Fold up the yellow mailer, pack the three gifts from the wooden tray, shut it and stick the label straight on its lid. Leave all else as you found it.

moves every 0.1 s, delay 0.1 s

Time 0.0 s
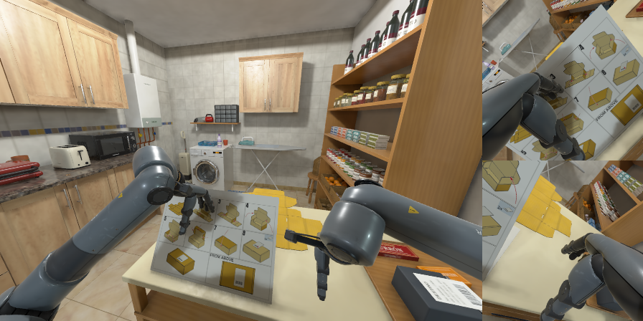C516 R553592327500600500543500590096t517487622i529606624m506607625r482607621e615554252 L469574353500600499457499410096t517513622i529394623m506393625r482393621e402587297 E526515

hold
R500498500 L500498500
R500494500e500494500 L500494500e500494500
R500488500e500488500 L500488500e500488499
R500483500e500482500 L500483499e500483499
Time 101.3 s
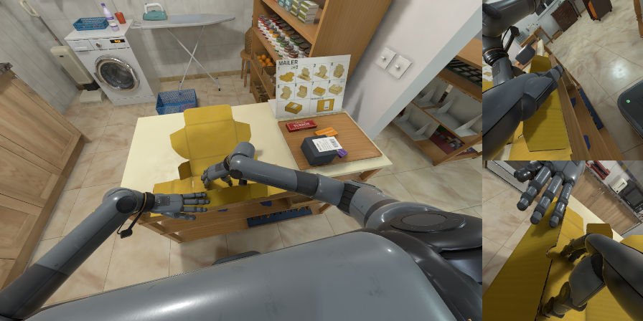C555 R478656328500600501400500496085t517496623i528597624m506599624r483598621e582602292 L445654293512599504404513476027t558397574i533360600m506347602r478353594e390589207 E488555

Rm500500501 L471502460r500502502
L466507466r500502502
Rt500501501m500499501 L462510473499499499500
L466513480499497499500
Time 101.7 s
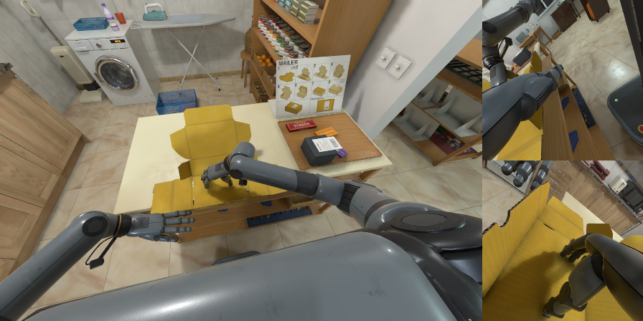C555 R478656328499600501400499496086t517496623i528597624m506598624r483598621e582602292 L433654276512599504404513475027t558397574i533360600m506347602r478356597e389575192 E488555

L476515486500494499500r500499500
Rt500502500 L489516493500489499500
L501516499500487499500
L504511507500490500500
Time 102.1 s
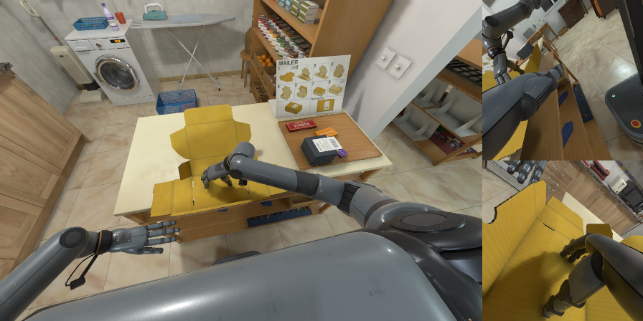C555 R478656328499600501400499496085t517496624i528597624m506598624r483598621e582602292 L423660269514599506407515465027t558397574i533360600m506347602r478355597e392573184 E488555

Rm500499501 L502504514500494500500
L499496522500499500500
L496491528500503500500
Rm500498501 L496489531500506500500r500503503
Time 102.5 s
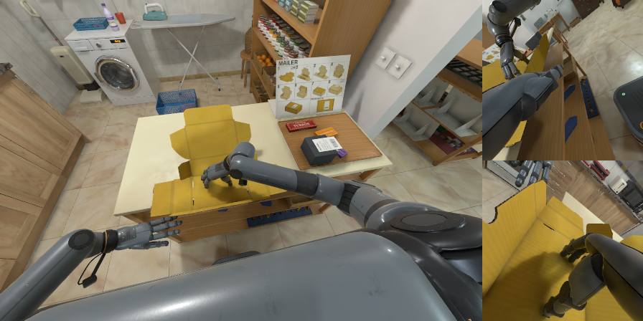C555 R478656328499600501400499496085t517496624i528597624m506598625r483598621e582602292 L424662274514599508411516457027t558397574i533360600m506347602r478356597e393577186 E488555

Rt501502500 L497488532500506500500
L501489532500506500500r500501500
Rt501503500 L505491531500506500500
Rm500498501 L511492527499506500500r500496496
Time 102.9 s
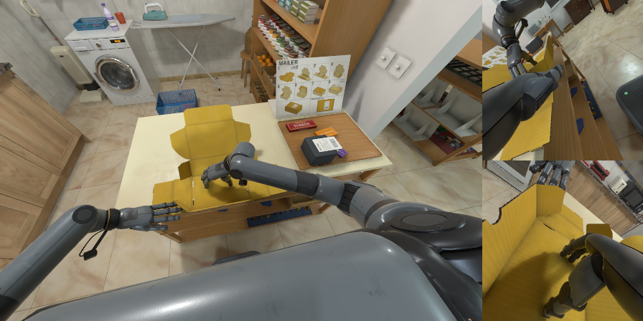C555 R478656328499600501400499496086t517495623i528597624m506598625r483598621e582602292 L423657287514599506407516465027t558397574i533360600m506347602r479360601e389581198 E488555

L518494523500505500500r500497496
L524498516500503500500r500498498
L527501509500502499500m500498498
Rt500504501m500497501 L517501504m500498497
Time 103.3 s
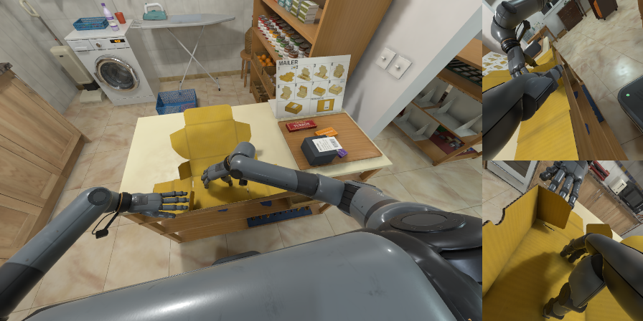C555 R478656328499600501400499496086t517495623i528597624m506598625r483598621e582602292 L430655297515599505405515473027t558397574i533360600m506348603r478356597e388586208 E488555

L507501502500500500500m500500499
Rt500505501 L501501501i500497495
Li500496495
Li501496494
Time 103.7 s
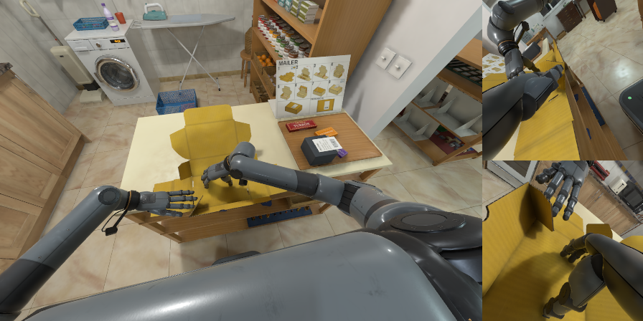C555 R478656328499600501400499496086t517495623i528597624m506598625r483598621e582602292 L435655298515599505405516473027t558397574i533360600m506347601r478355597e389587209 E488555

Li501496494
Li500497494
Rt501505502 L500501502
Rm500496501 Li500498495
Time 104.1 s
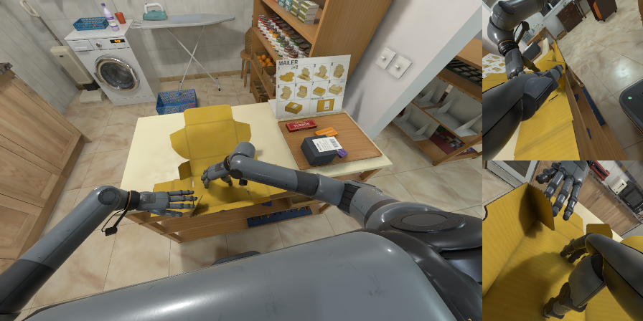C555 R478656328499600501400499496086t517495623i528597624m506598625r483598621e582602292 L434655298515599505405516473029t558397574i533357597m506347601r478355597e389587209 E488555

Rt501506501 Li500499497
Li500499498
hold
L490500496500499500500
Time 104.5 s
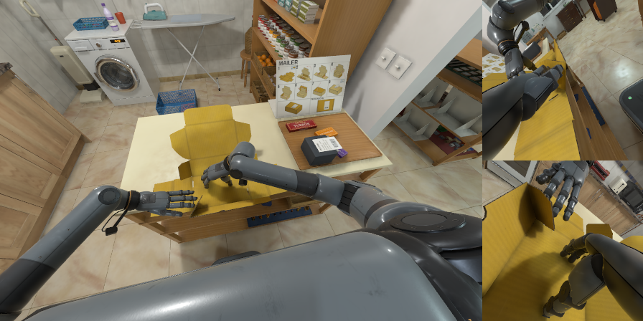C555 R478656328499600501400499496085t517496624i528597624m506598625r483598621e582602292 L434655298515599505405516473029t558397574i533357593m506347601r478355597e389587209 E488555

L473501488500498500500i500499500
R503510500499500499500 L463504478500497500500i500500501
L464509470500497499500i500502504m500500501
Rt500506501m500495500 L467513465500498498500
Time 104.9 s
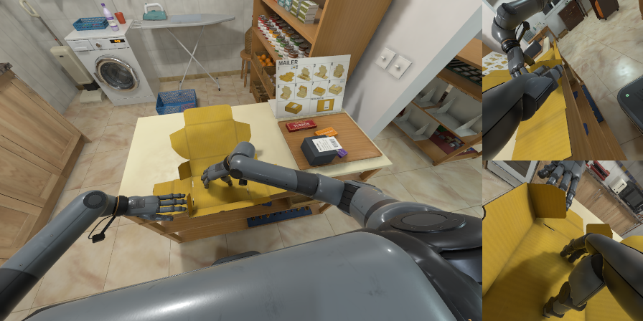C555 R478656328499600501400499496085t517496624i528597624m506598625r483598621e582601292 L425655292515599506406516471029t558397574i534356593m506347601r478355597e388583203 E488555

L467514464501499498500i500502503
L468518468502500497500i500500501
Rm500495501 L470523474503501497500
L472528486506502499500
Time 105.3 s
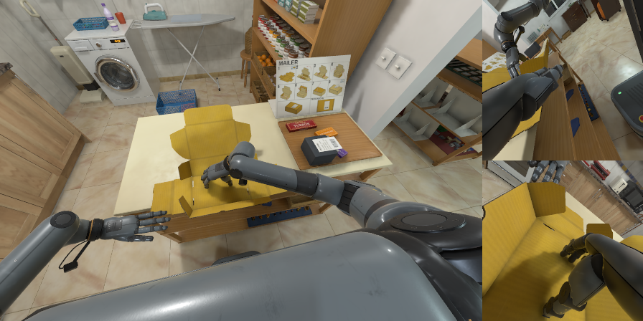C555 R478656328499600501400499496086t517496623i528597624m506598624r483598621e582601292 L411661277519598509407521469029t558397574i533357596m506347602r478355597e391579192 E488555

Rt500507501 L476533500508502501500
Rm500494501 L481528514508502501500
L486515526506501501500
L490499528504500502500
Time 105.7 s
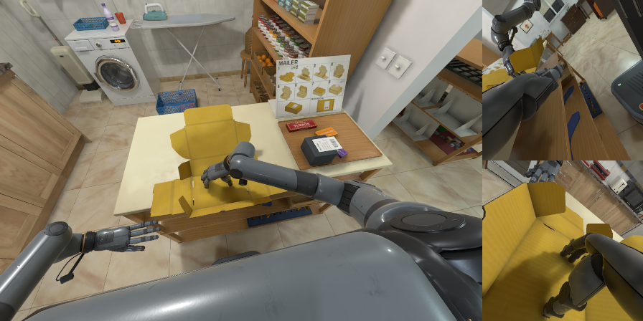C555 R478656328499600501400499496085t517496623i528597624m506598624r483598621e582601292 L400674275520596519407525475029t558397574i533357596m506347602r478355597e394587195 E488555

L494485521
L496475516501499501500
L499470514500499501500e491486499
L502469515499499501500e490485500
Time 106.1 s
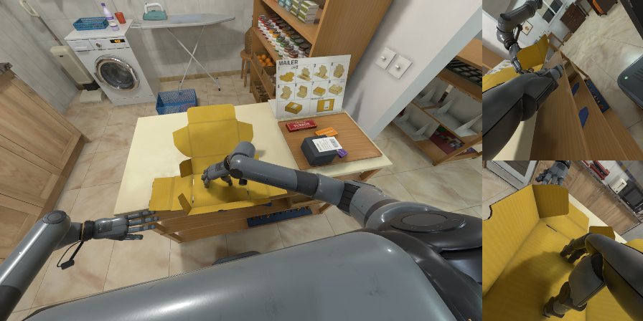C555 R478656328499600501400499496084t516497624i528597624m506596624r483598621e582601292 L397669284519595523406524476029t558397574i533357596m506347602r478356597e393588199 E488555

Rm500497501 L505470516497500501500
L508470516496500500500
Rt501506501 L511471516495501499500
Rm500498501 L515473517495501498500m500499498
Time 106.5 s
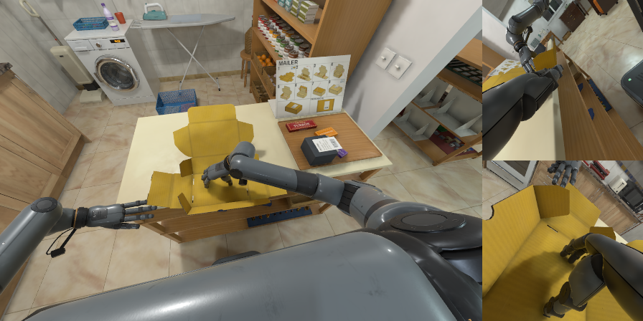C555 R478656328499600501400499496083t516497624i528597624m506596624r483598621e582602292 L399656290517596520406522476028t558397574i533357596m506348603r478356597e389582200 E488555

Rt502506501 L518475517494500498500m500499498
Rt502505501m500499501 L521477516494500498500
Rm500500501 L524479516494500499500m500498498
Rt503504501 L527482515495499499500m500499498
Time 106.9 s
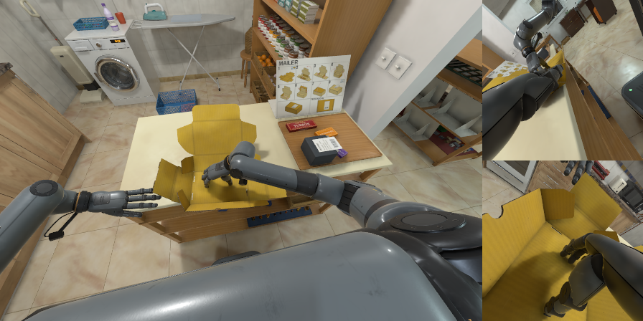C555 R478656329499600502400499496082t516498624i528597624m506595625r483598621e582601292 L406645296520597512405523477028t558397574i533357596m506348603r478356597e386580205 E488555

Rm500500501 L529484514496499500500m500498498e496497511
Rt503503501m500501501 L530487513497499501500e496497511
Rt503502501 L531489513498498502500m500497497e497498510
L533491513498498504500m500496496
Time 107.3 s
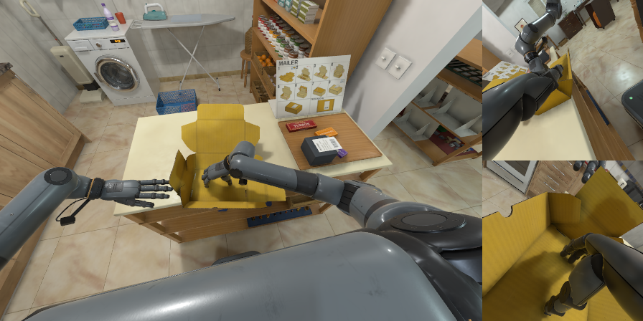C555 R478656329499600502400500496081t516499624i528597624m506596625r483598621e582601292 L418638301520598506405520477028t558397574i533357596m506349604r478355597e384579211 E488555

Rt504501500m500501500 L535494512498498506500
Rt505500500 L528496510499497505500
Rt506500500 L514497507m500493491
Rt506500500 Lm500495493
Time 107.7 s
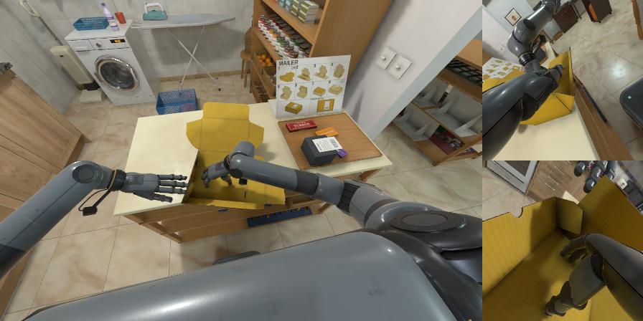C555 R478656329500600502400500496082t515498624i528597624m506597625r483598621e582601292 L431635305511599503403512477028t558397574i533357596m506349605r478355597e383579216 E488555

Rt507499500 L501499503500498499500m500495493
Lm500500499
L491500508500502500500m500496494
Rm500501501 L474500516500509500500m500495493
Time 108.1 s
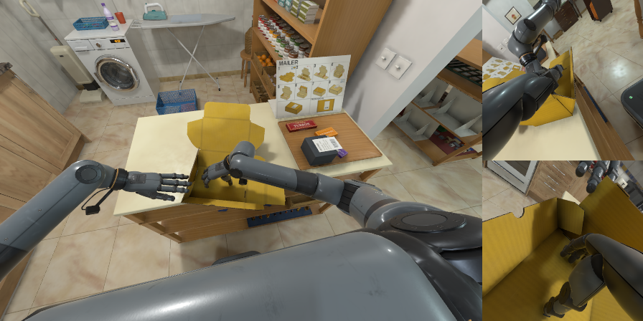C555 R478656329499600502400500496084t517497623i528597624m506597624r483598621e582601292 L432635305511599504404512476028t558397574i533357596m506348603r478356598e383579216 E488555

Rm500501501 L461500522499513501500m500495492
L457501525499514502500m500500498r500500499
Rt504500500 L457503525499512502500m500498494
R503509497 L458505523498508503500m500501498
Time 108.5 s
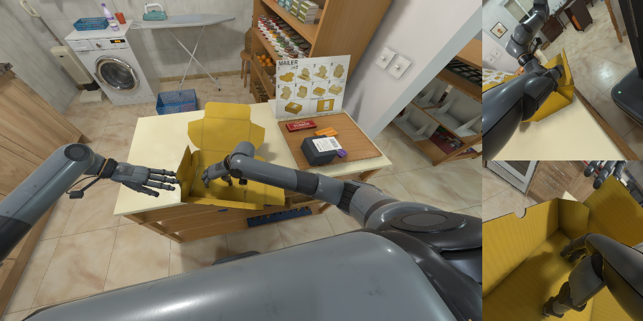C555 R478656329499600502400499496084t518496623i528597624m506597625r483598621e582601292 L418634312511599502401512496029t558397574i533357596m506346600r478356597e383580227 E488555

R503507497 L457505521499503505500m500499495r500499499
R503504497 L456505519500498506500m500496492
R502501497t501500500 L457501517500494506500m500498497
R500498498t499500500 L458493516499491506500m500499500r500500501
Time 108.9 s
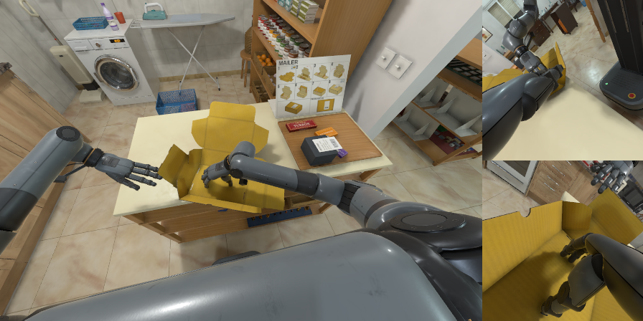C555 R478656328499600501400499496085t521497623i528597624m506599625r483598621e582601292 L398636320506600501400506505030t558397574i533357596m506345596r478356596e384579238 E488555

R496496499500498499500t497499500m500498500 L467490512500491504500m500501503
R490496500500497500500t496499500 L485495505500495502500m500502505
R486498500500497500500t497500500 Lm500503505
R483499499500497500500 Lm500502503
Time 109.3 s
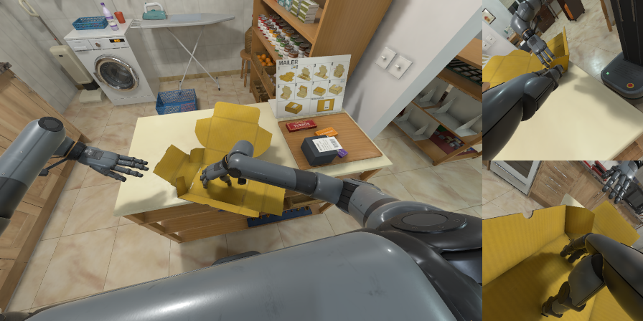C555 R476655327500600500400500494085t518496623i528597624m506597625r483598621e580601293 L385634324501600500400501494030t558397574i533357596m506345597r478355597e383576243 E488555

R483501498500497500500 Lm500501502r500500499
R484501496500497500500
R488501491 Lr500500499
R491500486
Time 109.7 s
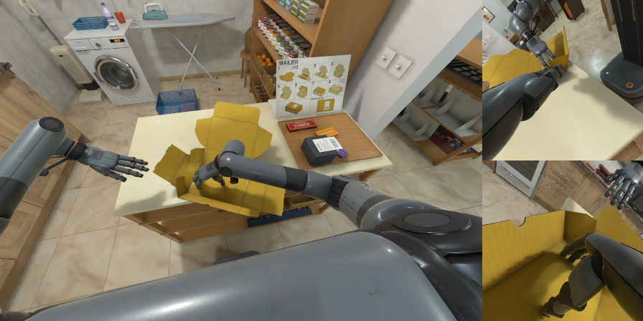C555 R469655326500600500401500489084t517496623i528597624m506597625r483598621e574601295 L385634324500600500400500494029t558397574i533357596m506346600r478356597e383576243 E488555

R495501483
R496500482
R498501483 L500500500
R500501484 Lr500500501
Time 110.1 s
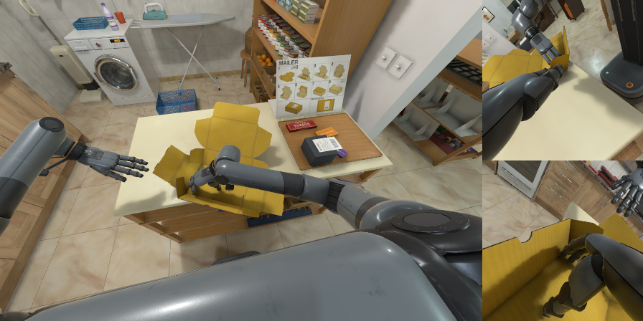C555 R466655320500600501401500489084t517496623i528597624m506597625r483598621e573603293 L385634324500600500400500494029t558397574i533357596m506347601r478356596e383576243 E488555

R501501485
R502500486
R502500486
R502500486
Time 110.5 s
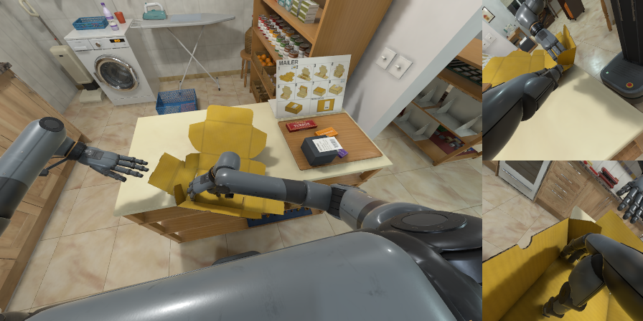C555 R467655313500600500401500489084t517496623i528597624m506597625r483598621e575605290 L385634324500600500400500494029t558397574i533357596m506347601r478356597e383576243 E488555

R503501486
R502501486
R502501485
R502500486
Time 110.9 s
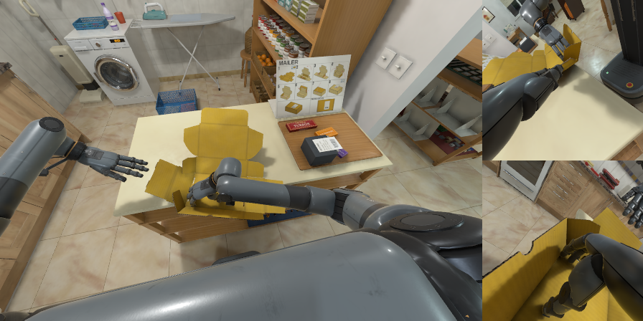C555 R468655307500600501401500489084t517496623i528597624m506597625r483598621e577606287 L385634324500600500400500494029t558397574i533357596m506347601r478356597e383576243 E488555

R502500490i500500501
hold
R500501499
hold
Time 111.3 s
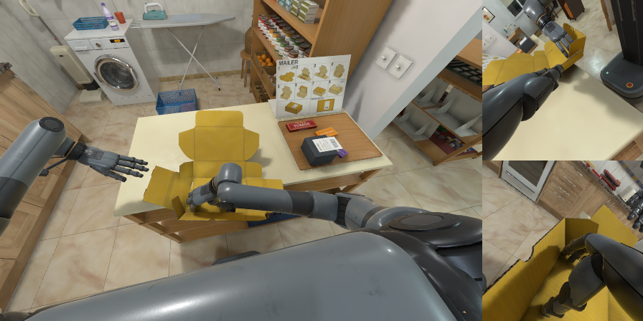C555 R468655303500600501401500489084t517496623i528597625m506597625r483598621e578607285 L385634324500600500400500494029t558397574i533357596m506347601r478356597e383576243 E488555

Ri500499499
R500500499
hold
Ri500501500 L500499499
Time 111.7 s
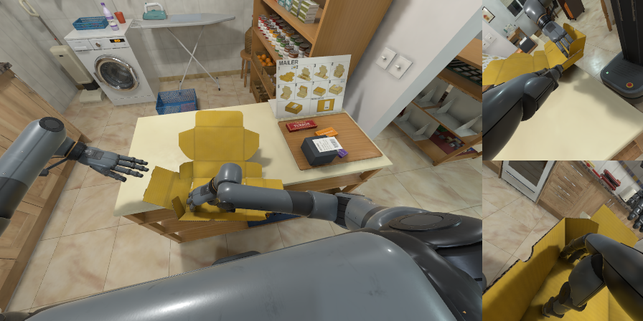C555 R468655303500600500401500489084t517496623i528596624m506597625r483598621e578607285 L385634324500600500400500494029t558397574i533357596m506347601r478356597e383576243 E488555

hold
hold
hold
R504495506 L503490488500497501500
R508489513 L506479476500493502500
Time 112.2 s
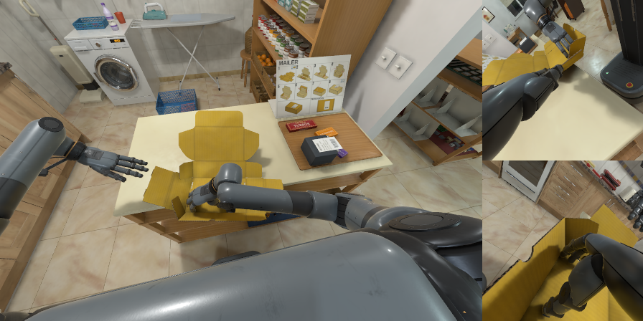C555 R468655303500600500401500489084t517496623i528597625m506597625r483598621e578607285 L385634324500600500400500494029t558397574i533357596m506347601r478356597e383576242 E488555

R510485515500501500500 L507475470500492502500e487481459
R510483516500504500500 L507477472500492502500e489478464
R510482520500508500500 L505486484
R512480523499512500500 L502496495
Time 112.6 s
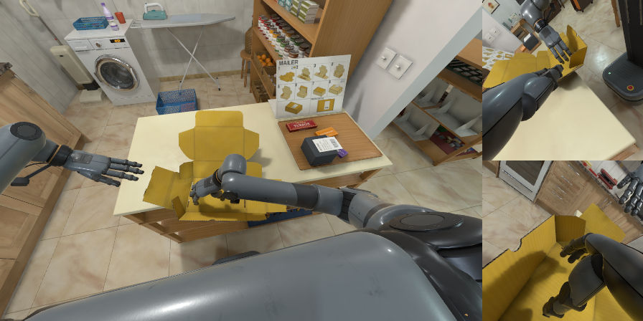C555 R472649309500600500400500491084t517496623i528597625m506597625r483598621e581604288 L388624313496600500402496483029t558397574i533357596m506347601r478356597e378569227 E488555

R515480524499515500500
R519481521500514500500
R529486515500510500500
R539491510500507500500
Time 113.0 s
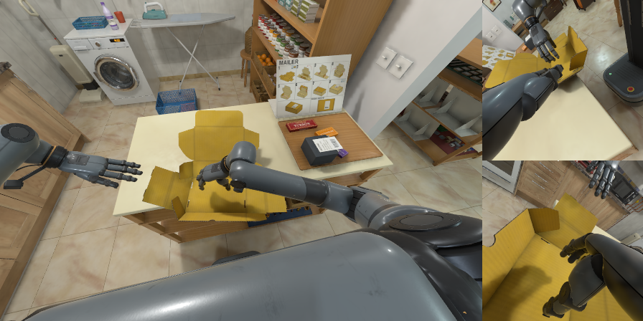C555 R479640319500600500401500512084t517496623i528597625m506597625r483598621e586602287 L388623311497600500402497482029t558397574i533357596m506347601r478356597e378567224 E488555

R546494508e535486482
R550496507500502499500
R551498506500502499500
R550500505500502500500
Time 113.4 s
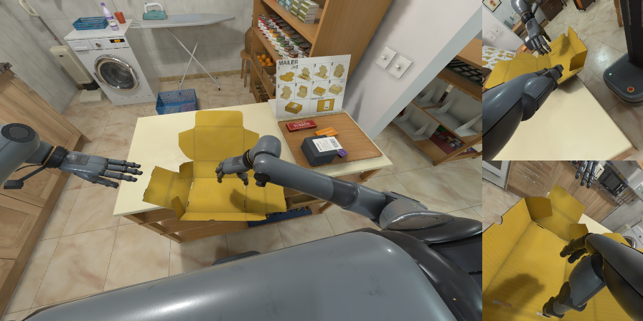C555 R498637323500600500402500519084t517496623i528597625m506597625r483598621e601596280 L388623312497600500402497482029t558397574i533357596m506347601r478356597e378568225 E488555

R550502504500503500500
R551503504500503500500
R551504504500503501500
R550504504500503501500
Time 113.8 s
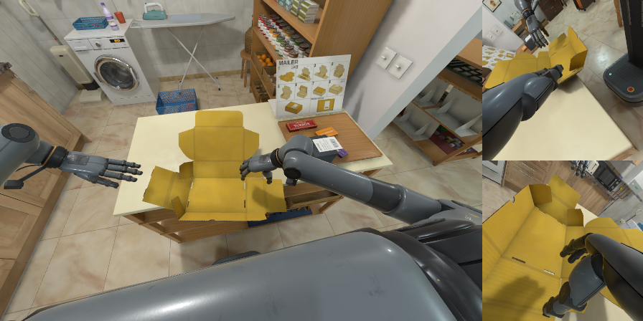C555 R520638326499600500403499523084t517496623i528597625m506597625r483598621e616584270 L388623312497600500402497482029t558397574i533357596m506347601r478356597e378568225 E488555

R550504504500503500500
R551504504500503500500e515469479
R551505505500503500500
R548504504500503500500
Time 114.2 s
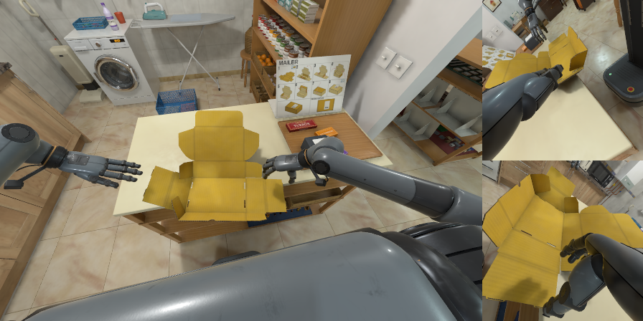C555 R543639327497600501404497527084t517496623i528597625m506597625r483598621e626569259 L388623312497600500402497482029t558397574i533357596m506347601r478356597e378568225 E488555

R529502502
R510501501
hold
hold
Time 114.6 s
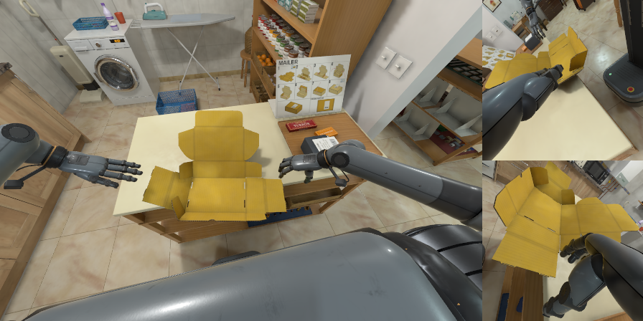C555 R556640329496600501405496530084t517496623i528597625m506597625r483598621e628563255 L388623312497600500402497482029t558397574i533357596m506347601r478356597e378568225 E488555

hold
Lt510507504i499505505m500503503
Lt522532520i498513513m500513511r501505505
Lt513562538i497528522m500523517r501514512
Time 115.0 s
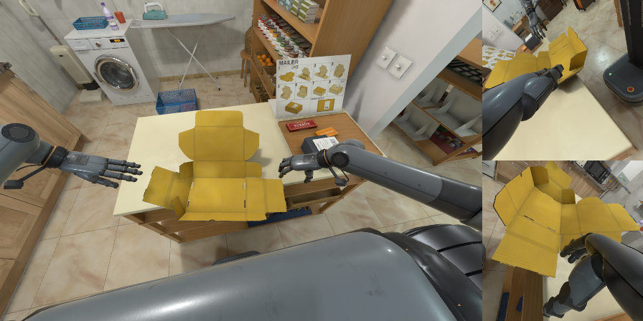C555 R556640329497600501405497530084t517496623i528597625m506597625r483598621e628563255 L388623312497600500402497482029t561398575i533358598m506347602r478356597e378567225 E488555

Lt479585544i497529520m500531517r503526519
Lt446582531i498519512m500526512r503529517
Lt450556511i499511505m500519506
Lt467529499m500513503r501512504
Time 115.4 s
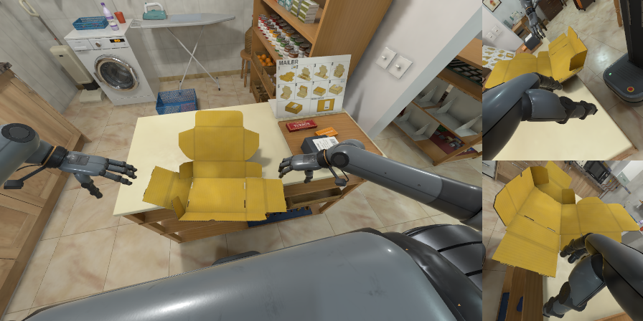C555 R556640329497600501405497530084t517496623i528597625m506597625r483598621e628563255 L388623312497600500402497482083t553483624i530388621m506380622r481381617e378567225 E488555

Lt486512497i500503501
Lt492505498r500502501
Lm500501500
hold
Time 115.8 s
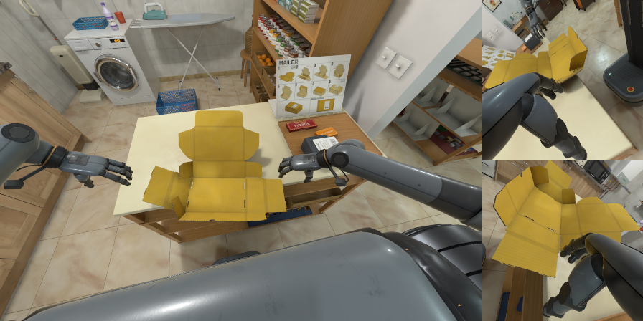C555 R556640329497600501405497530084t517496623i528597625m506597625r483598621e628563255 L388623312497600500402497482096t519512622i529393623m506393625r482393621e378567225 E488555

Rt517510502i501508498m500504500
Rt544533496i502521492m500517499r499508499
Rt556560480i503531485m500532493r498522494
Rt538577461i504535476m500546479r497533488
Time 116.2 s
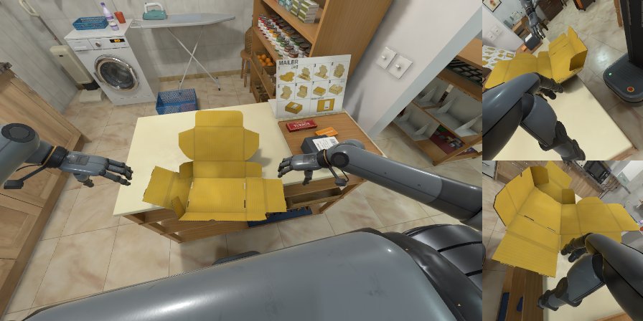C555 R556640329497600501405497530081t538507625i529606622m506604625r483599621e628563255 L388623312497600500402497482096t517513622i529393623m506393625r482393621e378567225 E488555

Rt501574455m500536479r497530484
Rt483548470m500516489r498523483
Ri501505495m500506494
Rm500504496r499507493
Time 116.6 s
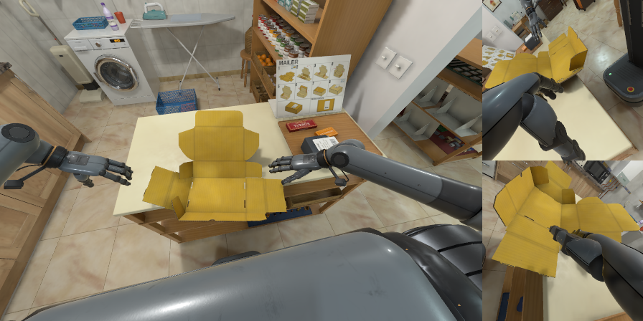C555 R556640329497600501405497530033t570595578i533641599m506649605r479637604e628563255 L388623312497600500402497482096t517513622i529393623m506393625r482393621e378567225 E488555

Rt493504498
hold
Rt497502499
hold
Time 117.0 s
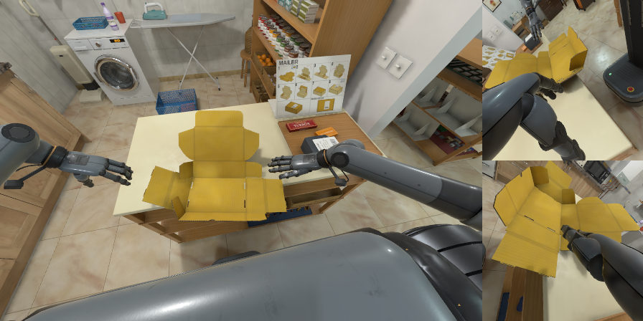C555 R556640329497600501405497530029t559603574i533643597m506653601r478644597e628563255 L388623312497600500402497482096t517513622i529393623m506393625r482393621e378567225 E488555

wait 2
Rt501500500
hold
Rt499500500
Rt497501500
hold
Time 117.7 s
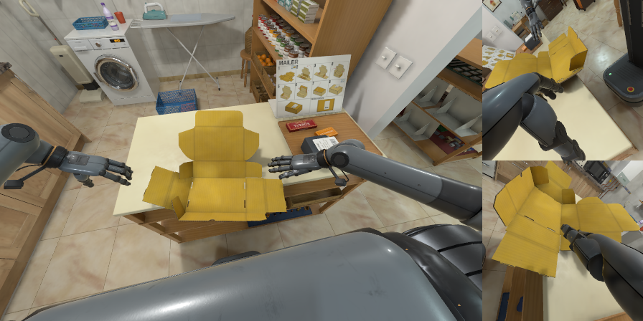C555 R556640329497600501405497530029t560602574i533643597m506653601r478644597e628563255 L388623312497600500402497482096t517513622i529393623m506393625r482393621e378567225 E488555

Rt499501500
hold
hold
Rt498501500
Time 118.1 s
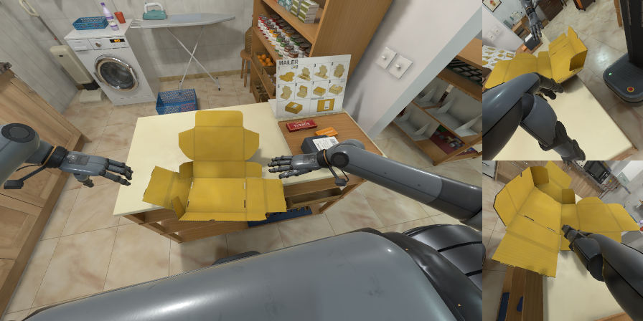C555 R556640329497600501405497530029t559603574i533643597m506653601r478644597e628563255 L388623312497600500402497482096t517513622i529393623m506393625r482393621e378567225 E488555

Rt496501500
hold
Rt500499500
R500501500t502499500 Lt500495502i500504502m500501500r500501500
R503513503501501502500 L515498502500499498500t500491502i499510502m500505500r500505500
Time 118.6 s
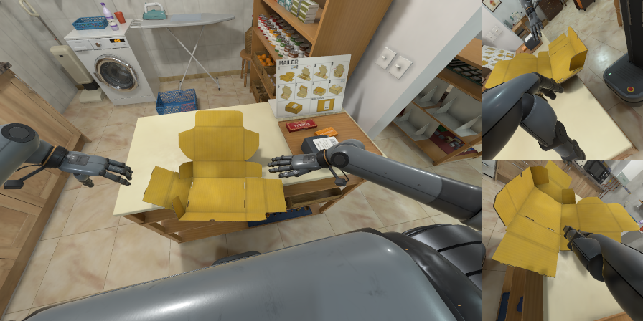C555 R556640329497600501405497530028t556604574i533643597m506653601r478644597e628563255 L388623312497600500402497482096t517513622i529393623m506393625r482393621e378567225 E488555

R507530507502502503500 L536496505501499495500
R510540509502503504500 L548494507501499494500m500504500r500504500
R511542510502502504500 L551493507501499494500m500504500r500504500
R507530507501502503500 L551494507501499493500m500505500r500504500
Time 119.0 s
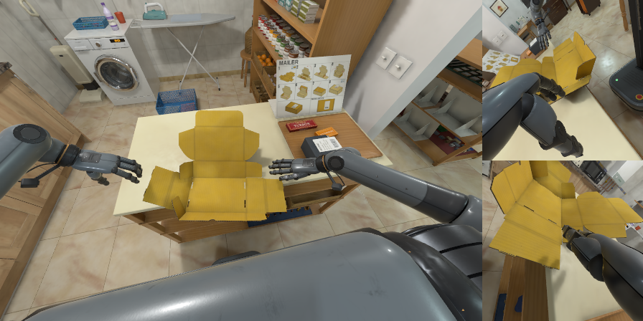C555 R558652331493600502406493532029t558603574i533643597m506653601r478644597e626571254 L401621314502600501402503481087t517504624i528403625m506398625r482398621e379570225 E488555

R502511502 L550495506501499493500t500497501i500501500m500501500r500504500
R500501500 L549495506501499493500t499500500i500499500m500501500r500500499
L549494506502500493500i500499500m500501500r500501500e505510509
L549497506502500494500
